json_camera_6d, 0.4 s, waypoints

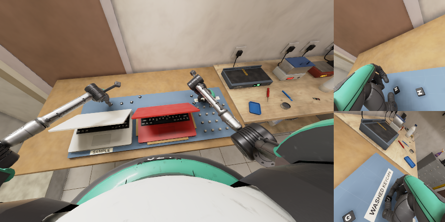R 240 -60 735, 0 53 85, 99 -11 7, 5, tips 18 32 107, 18 60 109, 6 44 64, -10 42 58, -22 41 52. L -360 -56 706, -1 53 85, 60 68 -42, 14, tips 17 -27 107, 17 -68 108, 6 -43 74, -10 -40 66, -21 -39 59. Base. Head -7 58. Camera 1464, 0 -53 -85
{"right": {"position": [0.240, -0.060, 0.735], "rotation": [-0.125, -0.844, 0.521, 0.992, -0.106, 0.067], "gripper": 0.005, "thumb": [0.018, 0.032, 0.107], "index": [0.018, 0.060, 0.109], "middle": [0.006, 0.044, 0.064], "ring": [-0.010, 0.042, 0.058], "little": [-0.022, 0.041, 0.052]}, "left": {"position": [-0.360, -0.056, 0.706], "rotation": [0.797, -0.512, 0.321, 0.604, 0.680, -0.416], "gripper": 0.014, "thumb": [0.017, -0.027, 0.107], "index": [0.017, -0.068, 0.108], "middle": [0.006, -0.043, 0.074], "ring": [-0.010, -0.040, 0.066], "little": [-0.021, -0.039, 0.059]}, "base": [0.000, 0.000, 0.000], "head": [-0.114, 1.004]}

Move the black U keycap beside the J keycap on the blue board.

{"right": {"position": [0.240, -0.052, 0.746], "rotation": [-0.123, -0.842, 0.525, 0.992, -0.104, 0.066], "gripper": 0.000, "thumb": [0.018, 0.037, 0.105], "index": [0.019, 0.055, 0.106], "middle": [0.006, 0.044, 0.064], "ring": [-0.010, 0.041, 0.058], "little": [-0.021, 0.040, 0.053]}, "left": {"position": [-0.360, -0.056, 0.706], "rotation": [0.797, -0.512, 0.321, 0.604, 0.680, -0.415], "gripper": 0.014, "thumb": [0.017, -0.026, 0.107], "index": [0.017, -0.069, 0.107], "middle": [0.006, -0.043, 0.074], "ring": [-0.010, -0.040, 0.065], "little": [-0.021, -0.039, 0.059]}, "base": [0.000, 0.000, -0.001], "head": [-0.113, 1.003]}
